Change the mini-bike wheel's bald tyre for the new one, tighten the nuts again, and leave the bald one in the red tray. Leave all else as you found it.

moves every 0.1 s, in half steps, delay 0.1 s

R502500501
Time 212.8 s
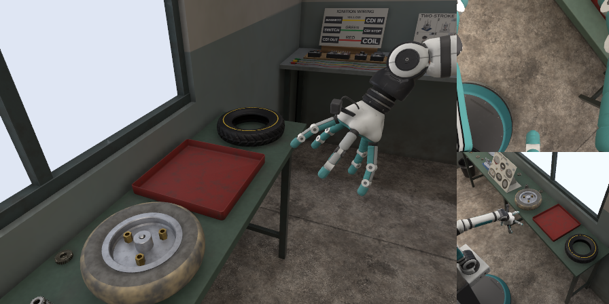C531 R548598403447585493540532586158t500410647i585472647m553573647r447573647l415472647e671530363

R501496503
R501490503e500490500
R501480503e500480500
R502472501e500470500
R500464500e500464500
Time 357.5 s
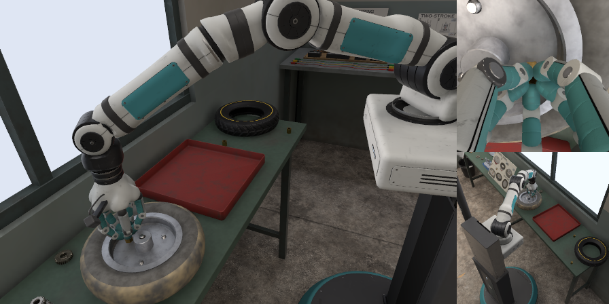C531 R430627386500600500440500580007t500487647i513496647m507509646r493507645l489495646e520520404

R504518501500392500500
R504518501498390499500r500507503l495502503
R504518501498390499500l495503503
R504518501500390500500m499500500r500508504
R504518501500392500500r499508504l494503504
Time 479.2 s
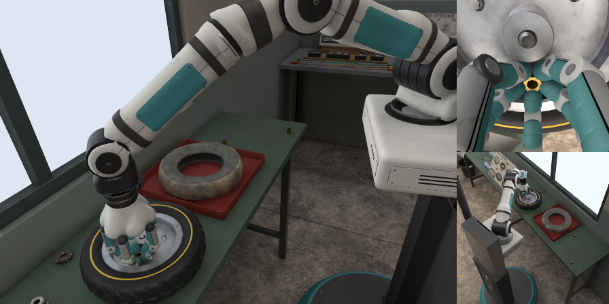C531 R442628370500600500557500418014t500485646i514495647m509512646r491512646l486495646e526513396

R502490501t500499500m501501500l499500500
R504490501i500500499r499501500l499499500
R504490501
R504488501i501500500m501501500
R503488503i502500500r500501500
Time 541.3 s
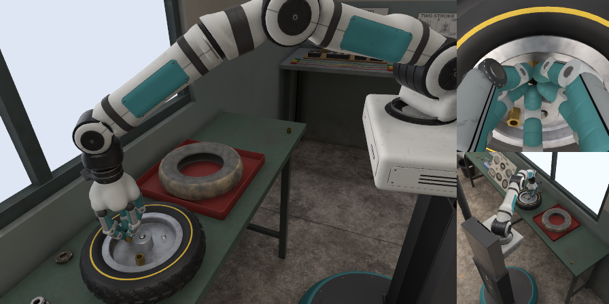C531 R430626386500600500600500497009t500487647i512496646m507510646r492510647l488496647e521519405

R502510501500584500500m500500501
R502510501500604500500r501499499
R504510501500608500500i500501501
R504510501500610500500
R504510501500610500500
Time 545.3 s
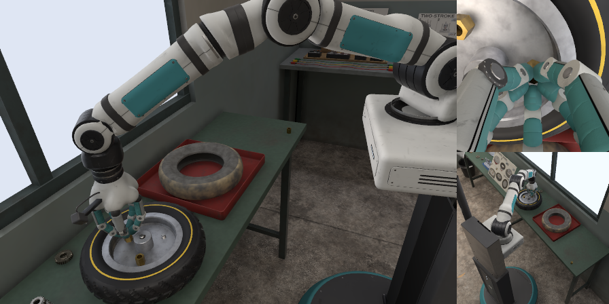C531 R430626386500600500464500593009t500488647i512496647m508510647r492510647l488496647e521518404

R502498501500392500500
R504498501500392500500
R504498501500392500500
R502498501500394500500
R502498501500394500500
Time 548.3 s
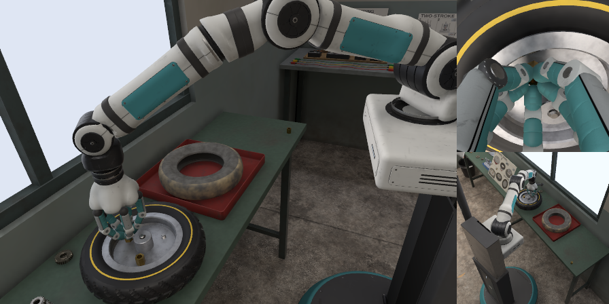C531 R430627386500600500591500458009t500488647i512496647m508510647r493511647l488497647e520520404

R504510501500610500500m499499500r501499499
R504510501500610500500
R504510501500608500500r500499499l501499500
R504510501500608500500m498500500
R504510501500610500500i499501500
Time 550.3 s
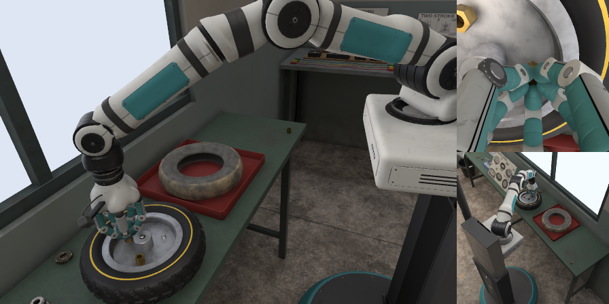C531 R430627386500600501470499595009t500488646i512496647m507510647r493511647l488497647e520520404

R504508501500610500500l504499498
R504508500500610500500t500499500
R504508500500608500500t500499500r501497499
R504508500500608500500t500500501m498500499
R504508500500608500500t500501500i499500500
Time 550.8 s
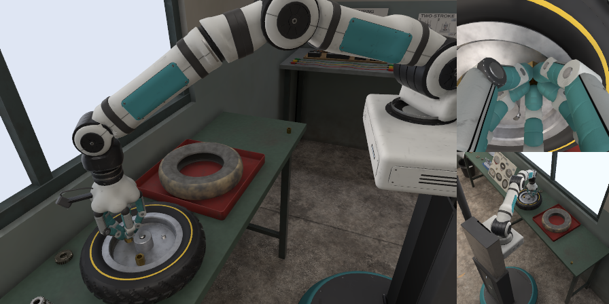C531 R430627386500600500563500578010t500487647i512496647m508510647r493511647l489496646e520520404

R504502500500582500500r501496498
R504492501500540500500
R504490501500484500500i499500499l501500500
R504490501499432502500m499499500r500498499l499500500
R504494501499402502500m500499500r500500499
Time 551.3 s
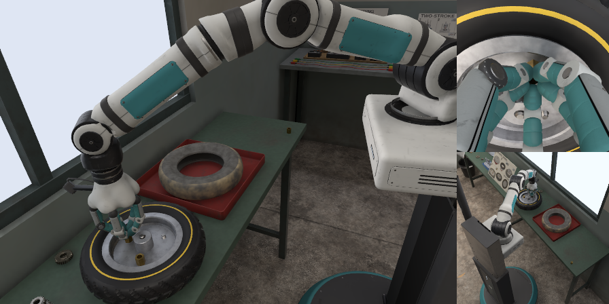C531 R430626386501600500585499553009t500488647i512496647m507511646r493509647l489496647e520520404

R502496501500394500500r501500500
R502498501500392500500r501500500
R502498501500392500500
R504498501500392500500
R504498501498392499500
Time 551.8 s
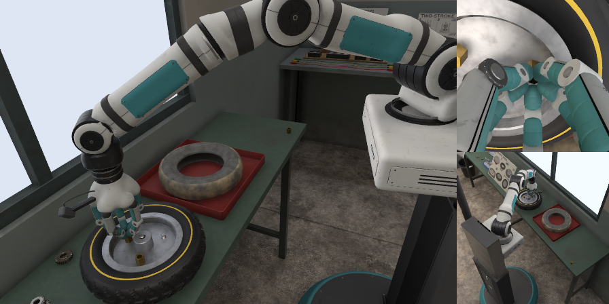C531 R430626386500600501503499600009t500488647i512496647m507510647r493510647l488496646e521519404

R502496501498394499500
R501496503500394500500
R504498501500392500500
R504498501500392500500
R502498501500392500500
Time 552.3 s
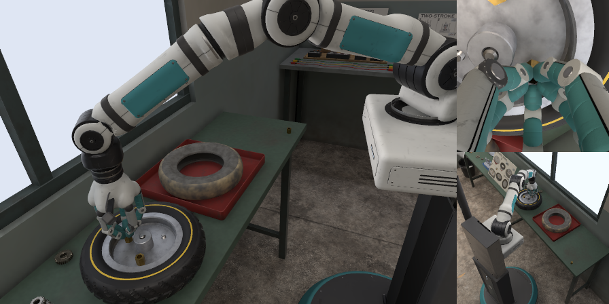C531 R430626386500600500418500557009t500488647i512496647m507510647r493510647l488496646e521519404

R502498501500394500500
R504498501500394500500
R504498501500392500500
R502498501500392500500
R502498501500392500500
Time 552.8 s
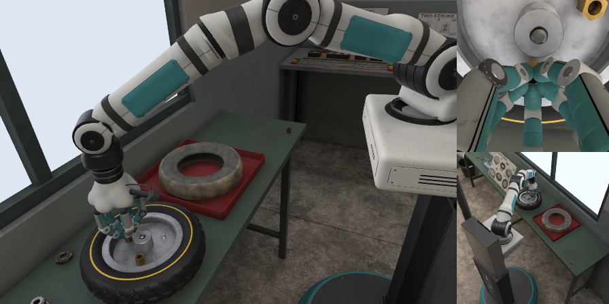C531 R430626386500600500407500462009t500488647i512496647m507510647r493510647l488496646e521519404

R504496501500392500500
R503496503500394500500
R501498503500394500500
R502498501500392500500
R504498501500392500500
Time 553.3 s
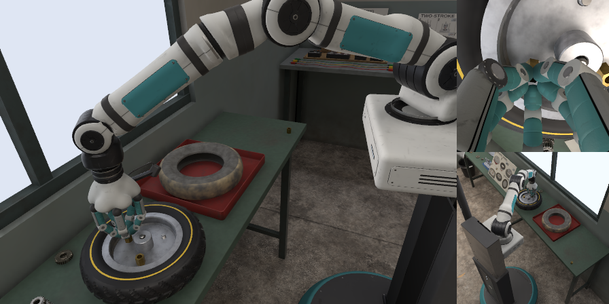C531 R430626386500600500481500402009t500488647i512496647m507510647r493510647l488496646e521519404

R504498501500394500500
R504498501500394500500
R502498501500392500500
R502496501500392500500
R504496501500392500500
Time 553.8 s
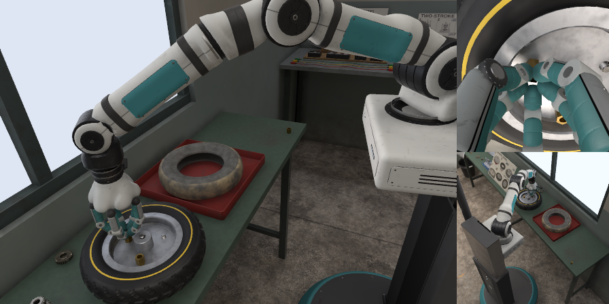C531 R430626386500600500565500424009t500488647i512496647m507510647r493510647l488496646e521519404

R504496501500392500500
R502498501498406499500
R502498501498446499500
hold
hold
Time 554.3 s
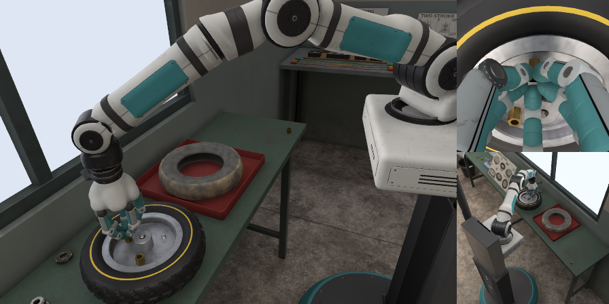C531 R430626386501600500600499497009t500488647i512496647m507510647r493510647l488496646e521519405

R503512503
R503526503499506502500
R504520501502544501500
R504518500500584500500l501500500
R504518500500604500500i501500501
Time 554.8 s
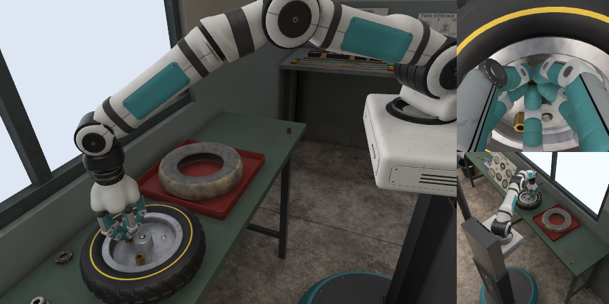C531 R430627386499600500597501476009t500488647i511496646m507510647r493510647l488496646e520520404

R504518500498608499500i501500502
R504518500499610497500
R504518500499610497500
R504518500500608500500m499499500r500498499
R504518500500608500500l502499500
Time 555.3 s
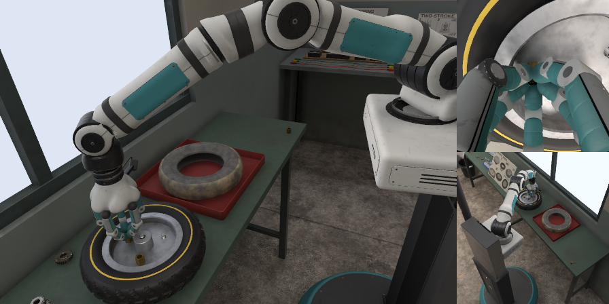C531 R430627387500600500534500406009t500488647i511496646m508510646r493511647l488497647e520521404

R504518500500610500500i501501502
R504518500500610500500
R504518501500610500500
R504518501498608499500
R504518501497608501500i502502502r501500500
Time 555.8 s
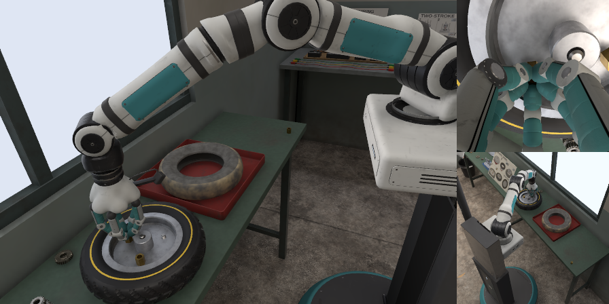C531 R430627386500600501439501420009t500487647i510495646m507509647r492510647l488496647e520521404

R504518501500610500500l502501499
R504518501500610500500i503502502
R504518501500608500500
R504518501500608500500l503501499
R504518501500610500500i504502503
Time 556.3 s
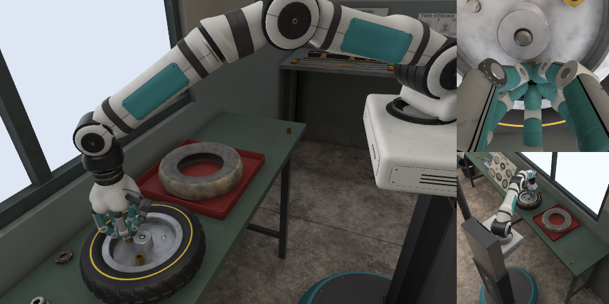C531 R430627386500600500400500507009t500487647i510496646m507510647r492510647l488496647e520520404

R504518501500610500500
R504518501500610500500i504502502l504500498
R504516500500610500500i501502500r500498499
R504516500500608500500
R503516499500608500500i498502498m498501499l504497499
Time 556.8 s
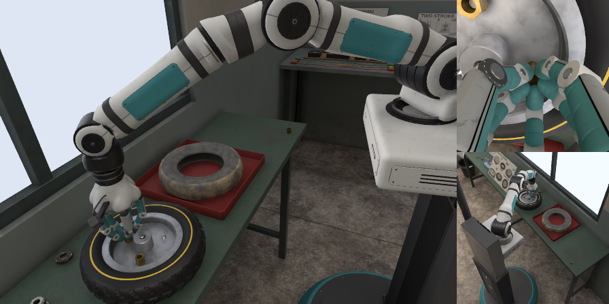C531 R430628387500600500452500588009t500488647i515496649m509509647r494512647l488500646e520521405

R504516500500610500500m497501499l504496499
R504516500500610500500i497501497l503495500
R502514501500610500500i497500498r499498500l503494501
R502514501500610500500i496500498m497500499l503493500
R503516499499610502500l503493500
